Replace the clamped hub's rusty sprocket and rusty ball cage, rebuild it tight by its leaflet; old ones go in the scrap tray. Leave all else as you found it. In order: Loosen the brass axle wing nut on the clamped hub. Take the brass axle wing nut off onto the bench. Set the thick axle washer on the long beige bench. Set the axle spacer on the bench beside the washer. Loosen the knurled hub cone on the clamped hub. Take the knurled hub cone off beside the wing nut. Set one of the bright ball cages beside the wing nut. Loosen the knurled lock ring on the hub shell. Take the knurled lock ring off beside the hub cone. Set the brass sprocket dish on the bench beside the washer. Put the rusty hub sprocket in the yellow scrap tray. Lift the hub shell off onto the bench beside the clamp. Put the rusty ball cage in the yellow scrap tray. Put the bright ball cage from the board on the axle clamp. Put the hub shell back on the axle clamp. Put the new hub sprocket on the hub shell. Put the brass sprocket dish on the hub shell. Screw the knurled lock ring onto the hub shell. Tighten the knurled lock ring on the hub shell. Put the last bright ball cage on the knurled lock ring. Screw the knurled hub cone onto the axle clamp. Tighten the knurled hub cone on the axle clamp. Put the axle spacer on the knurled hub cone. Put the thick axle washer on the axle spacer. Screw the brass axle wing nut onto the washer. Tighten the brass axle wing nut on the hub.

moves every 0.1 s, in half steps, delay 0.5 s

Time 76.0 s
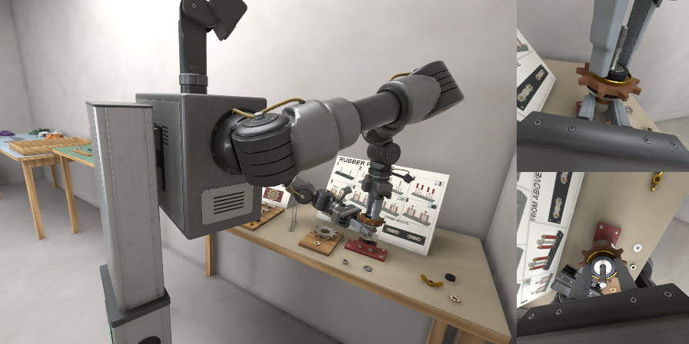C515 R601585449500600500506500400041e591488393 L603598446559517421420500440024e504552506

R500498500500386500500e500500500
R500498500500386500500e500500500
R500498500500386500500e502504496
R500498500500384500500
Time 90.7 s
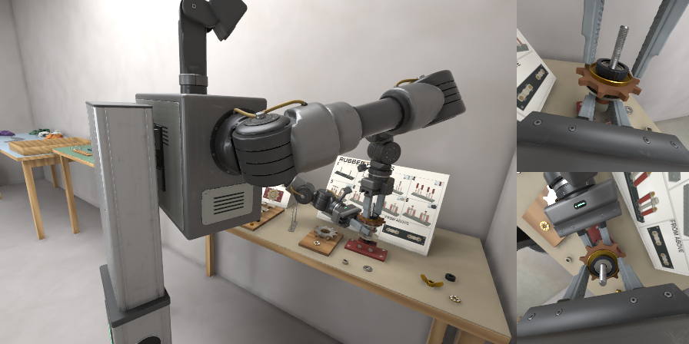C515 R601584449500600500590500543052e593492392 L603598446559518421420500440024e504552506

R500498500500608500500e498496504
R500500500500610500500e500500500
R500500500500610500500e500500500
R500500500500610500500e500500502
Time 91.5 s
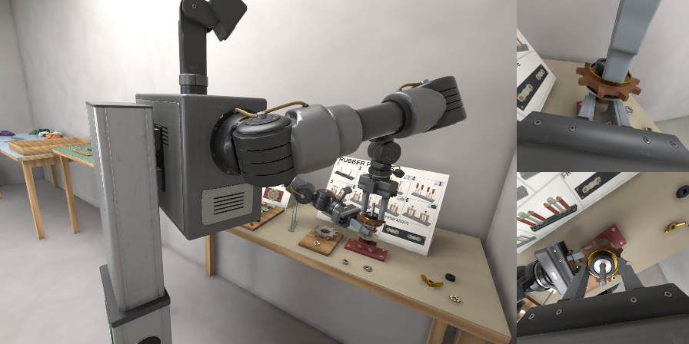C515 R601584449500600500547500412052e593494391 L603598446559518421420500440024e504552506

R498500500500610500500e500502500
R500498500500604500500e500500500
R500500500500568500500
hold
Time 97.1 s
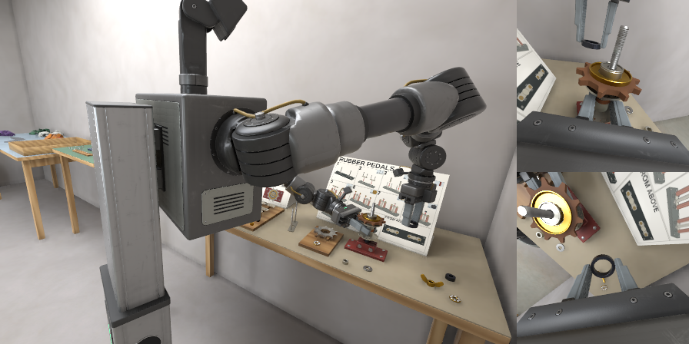C515 R630587432499600500594501533042e596496384 L603598446559518421420500440024e504552506

R502568500
R500536502
hold
hold
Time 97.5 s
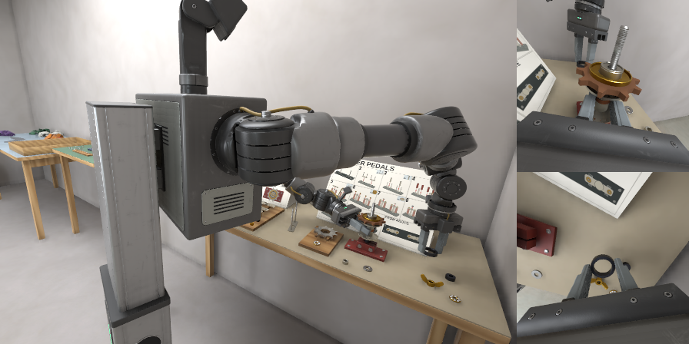C515 R640605426499600500600501496042e598509386 L603598446559518421420500440024e504552506

hold
hold
R500500500500500500511
hold
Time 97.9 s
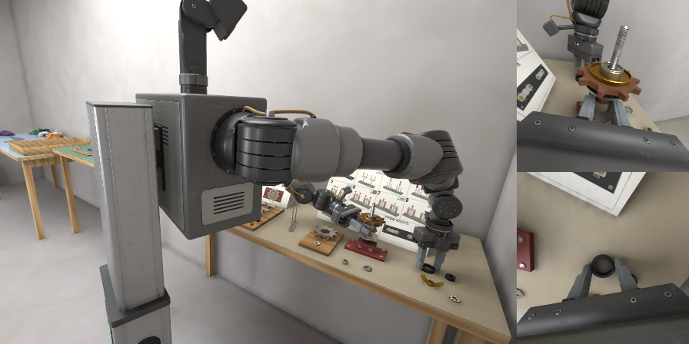C515 R640617426500600500600500493042e597522389 L603598446559518421420500440024e504552506

hold
hold
R500486502
R500462502
R500436500
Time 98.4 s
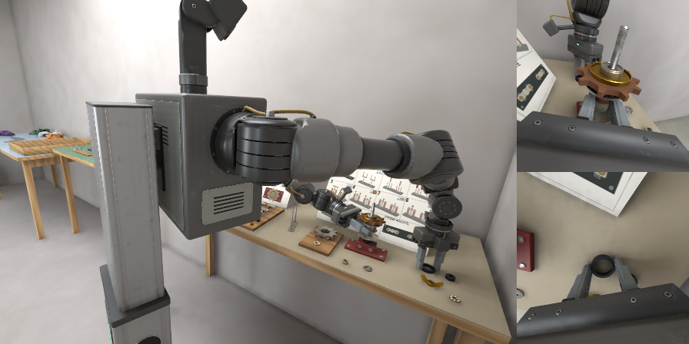C515 R640617426500600500600500493053e597522389 L603598446559518421420500440024e504552506

R500418498
R496408502500502500500
R489404507500506500500
R473406516500514502516
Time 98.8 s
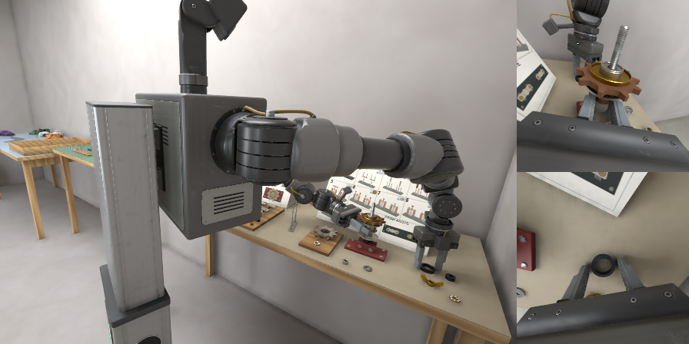C515 R640614426500600500600500494053e597519388 L603598446559518421420500440024e504552506

R449410530500524502500
R428416542500532500500e490432495
R414426551500540500500e484426503
R403432554500544502500e479428514
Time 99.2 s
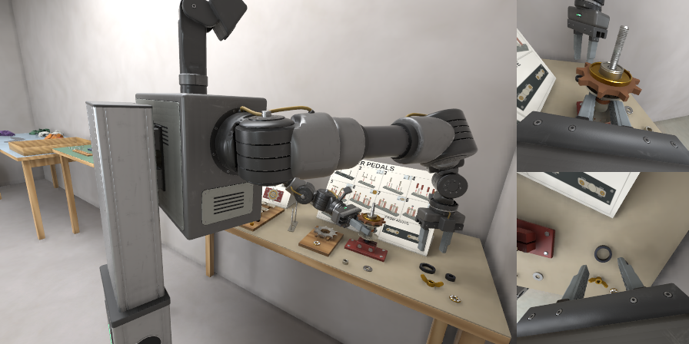C515 R640598426501600500600499493053e598510385 L603598446559518421420500440024e504552506

R401434558500546502500e474434522
R405438555500546502500e472442528
R414448549500542502500e472450530
R431478541500534500500e478470528
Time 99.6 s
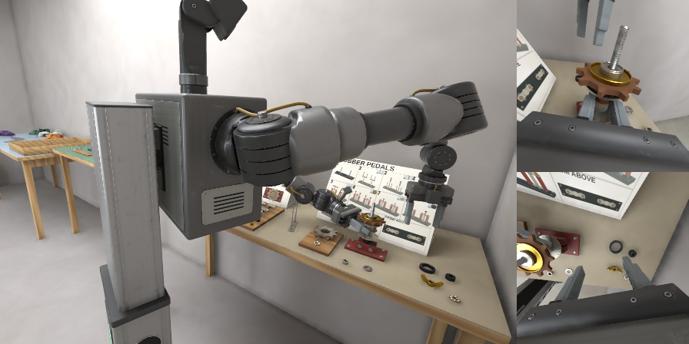C515 R629581432501600500597499475069e597497382 L603598446559518421420500440024e504552506

R452522528500522500500e492500523
R473564516500512502500e506534521
R490584505500506502500e515552515
R498584500e517560507
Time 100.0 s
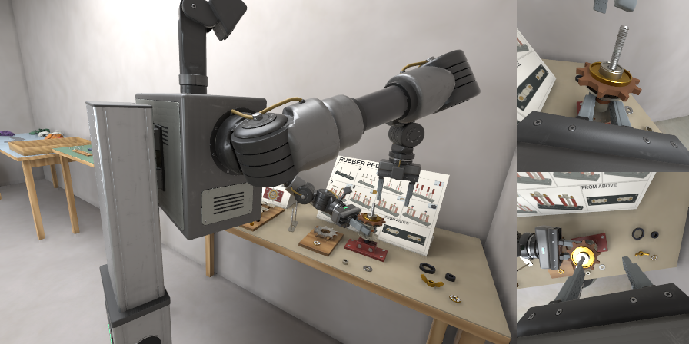C515 R610568444500600500584500446069e592484386 L603598446559517421420500440024e504552506

R500570500e516556505
R500546500500500500477
R500522500
hold
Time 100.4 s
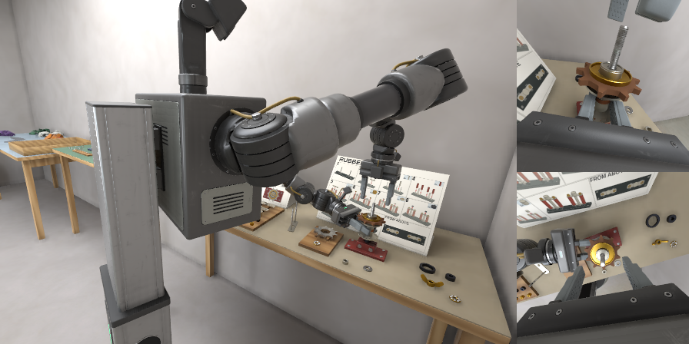C515 R601573449500600500576500435069e590482391 L603598446559518421420500440024e504552506

hold
hold
hold
hold
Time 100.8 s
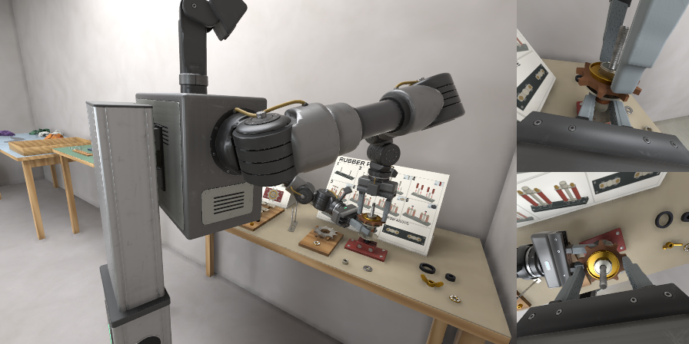C515 R601586449500600500575500434062e593493392 L603598446559518421420500440024e504552506

hold
R500486500
R500472500
R500458500
R500452500
R500442500
R500434498
R503434488500506500500e489454481
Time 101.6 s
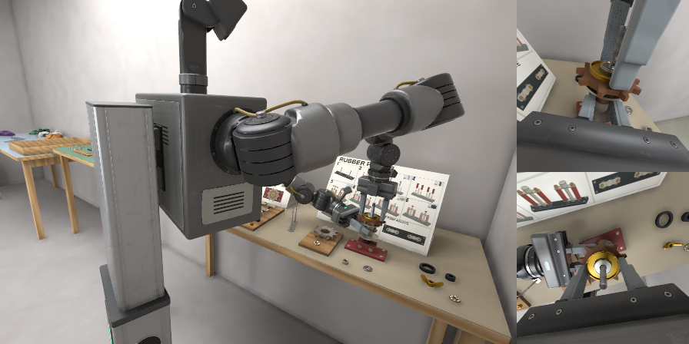C515 R601584449500600500575500434056e593493392 L603598446559518421420500440024e504552506

R506446474500512500500e490450471
R510482451500524500500e504472452
R516520431500534500500
R519550411500544500500
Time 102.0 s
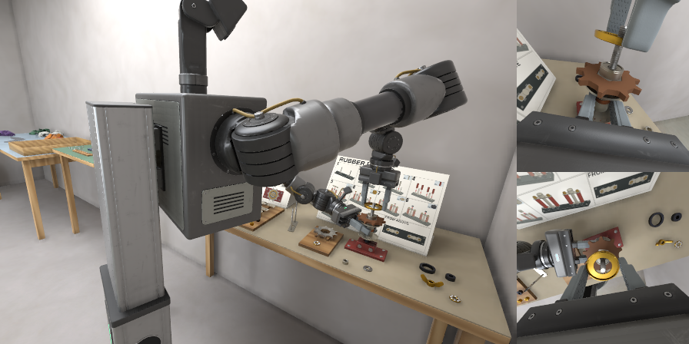C515 R601574449500600500575500434056e592487391 L603598446559518421420500440024e504552506

R522562401500550500500
R519574407500546502500
R516580421500540500500
R513590443498528500500
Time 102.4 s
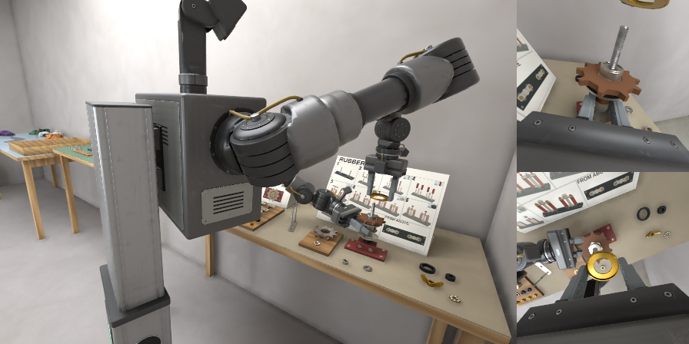C515 R602567442500600500567500426056e590479386 L603598446559517421420500440024e504552506

R509592463500518500500
R503594482500510500500
R501590492
R498590500
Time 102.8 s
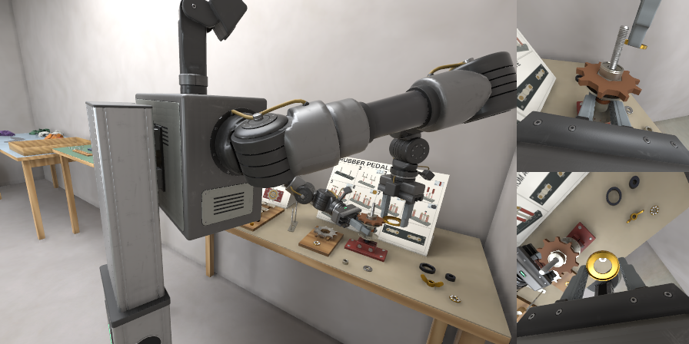C515 R607582422500600500537500407056e598490366 L603598446559518421420500440024e504552506

R500586502
R500574500
R500556498
R500530500
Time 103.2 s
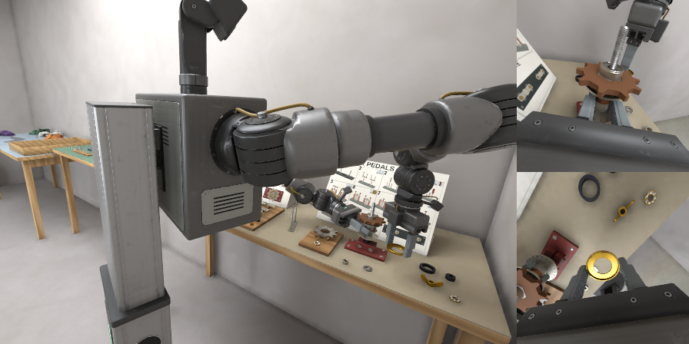C515 R608599417500600500529500404056e601499363 L603598446559518421420500440024e504552506

R500510500
hold
hold
R500500500500500500511
